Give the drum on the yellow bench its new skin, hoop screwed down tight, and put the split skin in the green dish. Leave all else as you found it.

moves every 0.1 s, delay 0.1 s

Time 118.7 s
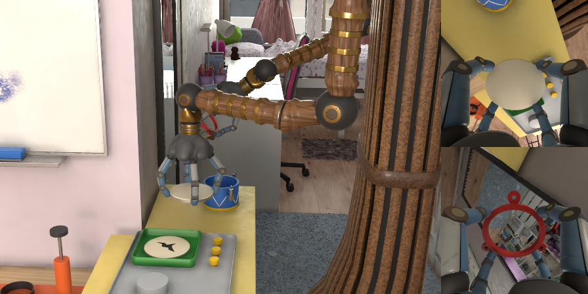C519 R488648777426565516440425528129t500424679i574500679m500572679r426500679e632565802 L480669658499600499599501517122t500573679i570501679m500431678r428502679e574595617

Rt500512499i473502497m500475496r528504496 L514500551
L514500549
L513500547i478501497
L511501539
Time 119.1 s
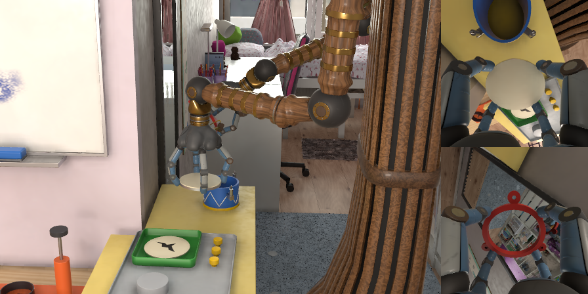C519 R488648777426565516440425528129t500424679i574500679m500572679r426500679e632565802 L486669679499600499599501517122t500573679i570501679m500431678r428502679e570594623

L508501528
L506501517
L503500508
Rt500511499i474503497m500476497r526503496 Lm499519497r523501497
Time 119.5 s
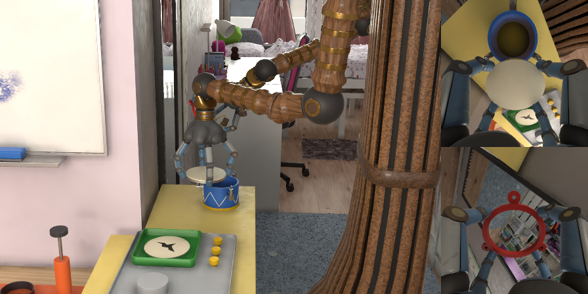C519 R488648777426565516440425528129t500424679i574500679m500572679r426500679e632565802 L489669690500600499599501517122t500573679i570502679m500432678r428501679e568594626

hold
hold
hold
hold
Rt500510500i476503498m500477497r525504497 Lt500487499i477501497r524500497
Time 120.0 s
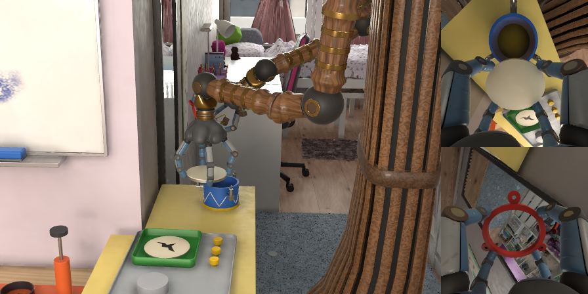C519 R488648777426565516440425528129t500424679i575500679m500572679r426500679e632565802 L489669690500600500599500516122t500574679i570502679m500432678r428502679e568594626

L500501501
hold
Ri474503497m499476497r526504497
Rt500512499i473503496m499475496r527504496
L501501501
L502501502
L506501509501500500500
Rt500511500i474502497m500476497r526504497 L511501517503500500500
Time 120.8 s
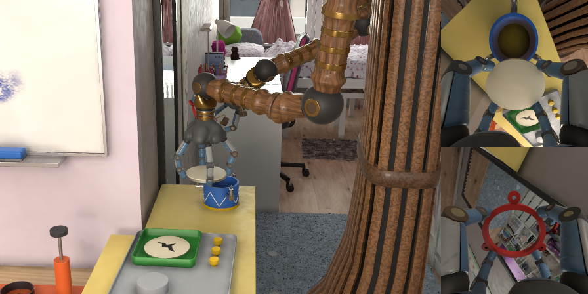C519 R488648777426565516440425528129t500424679i574500679m500572679r426500679e632565802 L489669691500600500599500517122t500574679i570502679m500432678r428502679e568594626

L518501527505500499500
L523503533507500499500
L521511531507500500500
Rt500512499i473503496m500475496r528504496 L517519525507500499500
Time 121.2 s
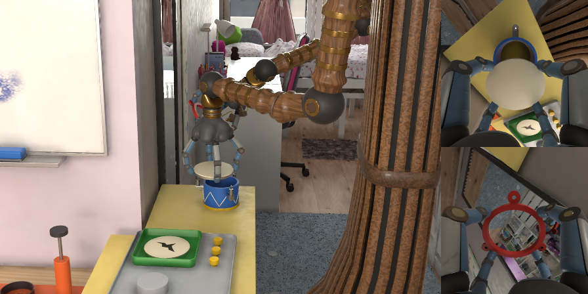C519 R488648777426565516440425528129t500424679i574500679m500572679r426500679e632565802 L497670702500600508599498517122t500574679i570502679m500432678r428502679e569594626

L510522514505500499500
L504520505
L501516501
L501512501
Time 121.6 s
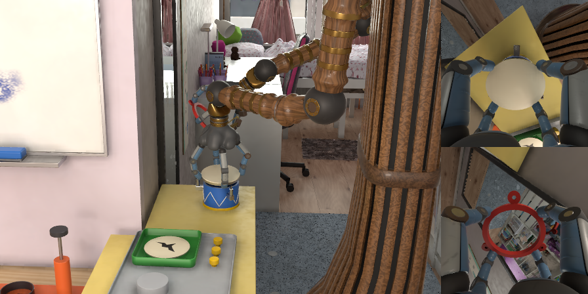C519 R488648777426565516440425528129t500424679i574500679m500572679r426500679e632565802 L500678708501599513599496516122t500574679i570502679m500432678r428502679e569594626

L501507502
Rt500511499i474503497m499476497r526503496 L501504503
L501502505
L501502506499500500500
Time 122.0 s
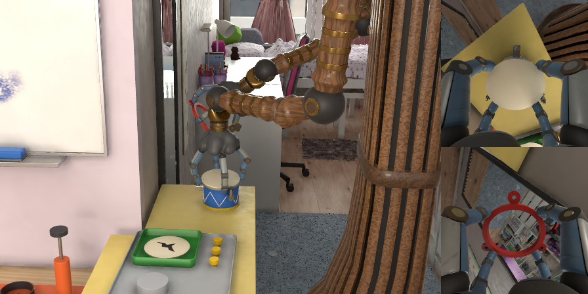C519 R488648777426565516440425528129t500424679i574500679m500572679r426500679e632565802 L500681708501599513599496517122t500574679i570502679m500432678r428502679e568594627

L501504505495500501500
L501506504492500501500
Rt500510500i476503497m500477497r525504497 L501507504492500501500t500488499i477502496m500519498r523501497
L501507503492500501500
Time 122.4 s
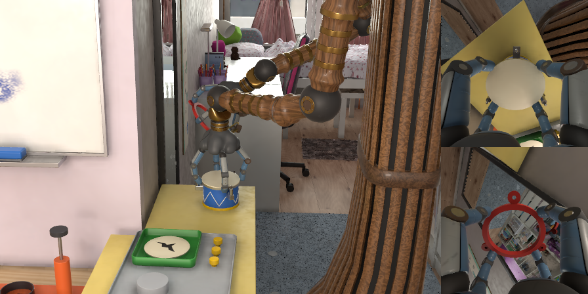C519 R488648777426565516440425528129t500424679i574500679m500572679r426500679e632565802 L500682710500600506599499517122t500574679i570502679m500432678r428502679e565593632

hold
L501502501
Rt500511500i474503497m500475497r527504496
hold
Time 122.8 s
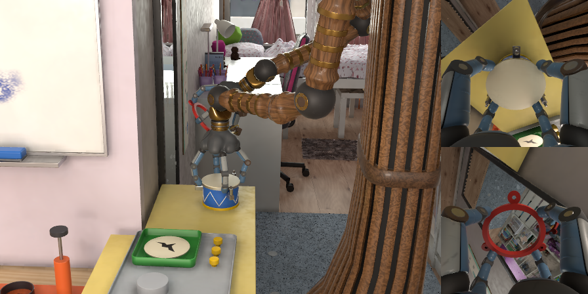C519 R488648777426565516440425528129t500424679i575500679m500572679r426500679e632565802 L500683710500600500599500517122t500574679i569503679m500432679r428503679e564593634

Lt500490499i482501497m500514498r518500498
R501502500t500512499i472503496m500474496r528504496 Lt500497500i494500500m500505500r506500500
Rt500513499r529504495 L501501502t500501500i501500500m500499500r499500500
R501501499m500473496 L501500501t500501500i501500500m500499500r499500500
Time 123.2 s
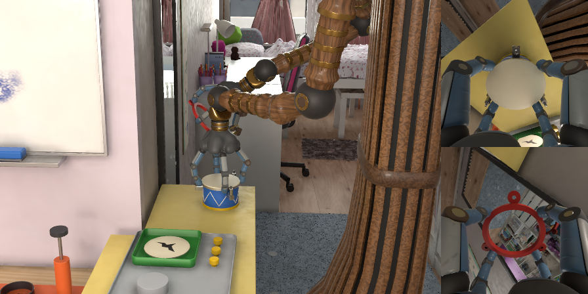C519 R488648777426565516440425528129t500424679i574500679m500572679r426500679e632565801 L500683710500600500599500517124t500575679i570503679m500432679r428503679e564593634

R502501498500500499500t500512499m500474496 L501498501t500502500i502500500m500498500r499500500
R502502497500500498500i473502497r527504496 L501492501t500502500i502500500m500498500r498500500
R501502497 L501485501t500505500i507500500m500493500r495500500
R501502497499500499500t500511500i474503497m499475497r526504497 L500478499t500509500i511498500m500487500r490498500
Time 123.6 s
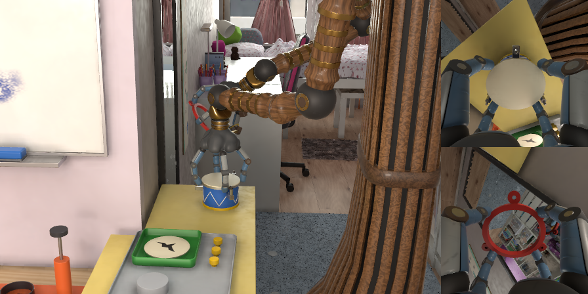C519 R488648775427566516439426528129t500424679i575500679m500572679r426500679e631565802 L500681710500600500599500517129t500577679i573503679m500429679r425503679e565593633

R502502497499500498500 L500473494t500496500i496497500m500504500r503497500
R502501497 L499469483499497500500t500487500i488498500m500512500r512497500
R502502496500500498500t500511499i473503496r527504496 L499469471499494500500t500485500i488499500m500512500r512499500
R503502493499500497500t500512499i472503496m500474496r529504495 L499482460499493499500t500488500i489500500m500510500r511500500
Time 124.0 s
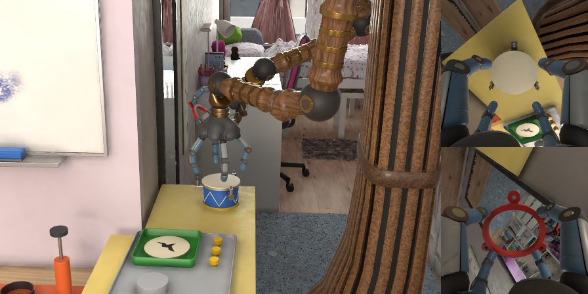C519 R489648774428568515438427529129t500424679i574500679m500572679r426500679e630565802 L500668704499600500598501519122t500573679i570500679m500432679r428500679e569594627

R503502491499500496500 L499498450499493499500t500489500i488500500m500512500r512500500
R502502489499500496500 L499508447499492500500t500489500i488500500m500512500r512500500e524502463
R502503488499500496500r528504496 L499510447499492500500t500488500i488500500m500512500r512500500
R503503488499500495500i473503496m499475496r527503496e486507498 L499511447499492500500t500488500i488500500m500513500r512500500
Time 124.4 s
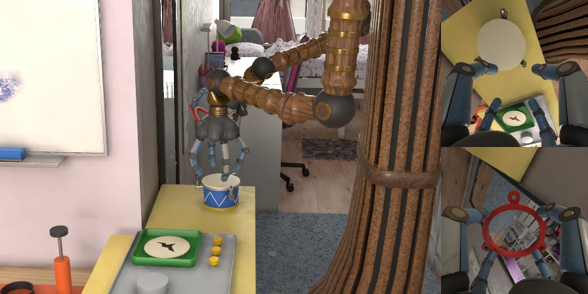C519 R489649769432572515434431530129t500424679i575500679m500572679r427500679e628566803 L499666683500600500595500530095t500559679i558500679m500444679r441500679e577595615

R503503488499499495500 L499511447499492500500t500488500i488500500m500513500r512500500
R503503487499499494500 L499511448499493500500t500488500i488500500m500513500r512500500
R503503485498500494500 L500511448500493500500t500488500i488500500m500513500r513500500
R503503483498500494500t500511499i474503497m500476497r526504496 L500510448500492500500t500488500i487500500m500512500r513500500
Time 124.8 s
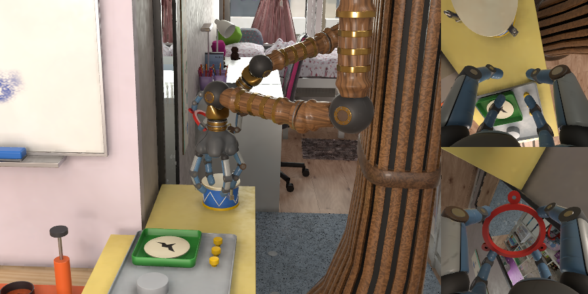C519 R491650763438578513428438530129t500424679i574500679m500572679r426500679e623567804 L498671659500600500591500541065t500543679i544500679m500459679r455500679e586594604

R503504483499500494500 L500510447499492500500t500490500i493500500m500506500r512500500
R503504484499500493500e481514490 L500510448499493501500t500495500i494500500m500504500r506500500e519495481
R504504481498500492500e478515489 L500511448499493501500t500498499i496500498m500505498r504500498e517495483
R505505471497500489500t500510500i475503497r525504497e473520482 L499511448499492500500t500494497i488500495m500512495r510500495e515496487
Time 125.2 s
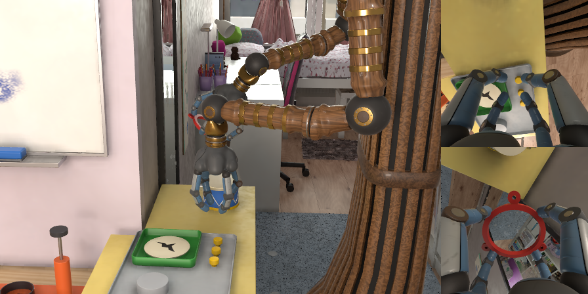C519 R492651755446584511422446532129t500424679i575500679m500572679r426500679e617570802 L497675635500600500586500551045t500532679i534500679m500467679r467500679e593592598

R506506460497500485500i476503497m499477497e466527472 L500510448500492500500t500499500i498500500m500501500r501500500
R507507455497500483500e463531463 L499510450500493500500m500497501
R507507454496500483500i475503497m500476497e464531457 L500509454499493500500
R508507454496500483500t500511499i473503496m500475496r527504496e464531451 L500507465499495501500
